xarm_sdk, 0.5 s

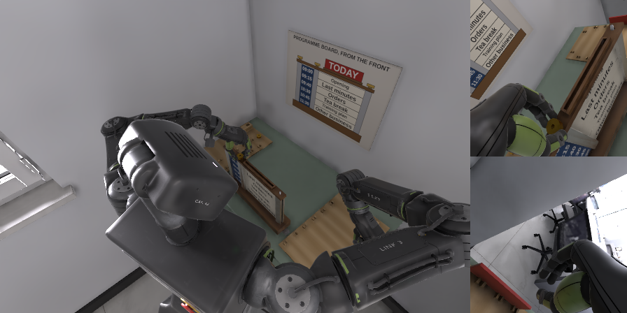R 334 -330 140, -38 5 -92, -32 -95 8, 13, tips 15 33 124, 24 61 125, 6 60 125, -10 40 66, -21 39 60. L 428 156 248, 1 0 -100, -63 77 -1, 17, tips 26 -31 124, 24 -66 126, 6 -61 124, -9 -40 60, -21 -40 54. Base. Camera -80 -245 939, 52 44 -73, 53 -84 -12
right.set_servo_cartesian([334.2, -329.7, 139.6, 174.9, 22.0, -20.4])
right.set_gripper_position(113)
right.move_thumb(15.1, 32.9, 124.1)
right.move_index(23.8, 60.9, 125.1)
right.move_middle(6.2, 60.4, 125.5)
right.move_ring(-9.8, 40.1, 66.2)
right.move_little(-21.5, 39.2, 60.0)
left.set_servo_cartesian([427.8, 155.8, 247.6, -179.7, 0.5, -140.8])
left.set_gripper_position(154)
left.move_thumb(26.2, -30.8, 123.9)
left.move_index(23.6, -65.7, 125.8)
left.move_middle(5.7, -60.7, 124.4)
left.move_ring(-9.3, -40.2, 60.3)
left.move_little(-21.3, -40.2, 54.4)
base.move(0.0, 0.0, 0.0)

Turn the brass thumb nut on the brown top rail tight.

right.set_servo_cartesian([333.9, -329.8, 139.6, 174.9, 22.0, -20.4])
right.move_thumb(15.2, 32.6, 124.2)
right.move_index(23.7, 61.5, 125.5)
right.move_middle(6.2, 60.6, 125.6)
right.move_ring(-9.8, 40.2, 65.8)
right.move_little(-21.3, 39.2, 60.1)
left.set_servo_cartesian([427.2, 155.8, 247.5, -179.9, 0.0, -141.6])
left.set_gripper_position(227)
left.move_thumb(23.0, -27.4, 123.7)
left.move_index(23.6, -69.9, 125.8)
left.move_middle(5.7, -65.7, 124.5)
left.move_ring(-9.4, -40.5, 60.5)
left.move_little(-20.8, -39.7, 53.9)
base.move(0.1, 0.1, 0.0)
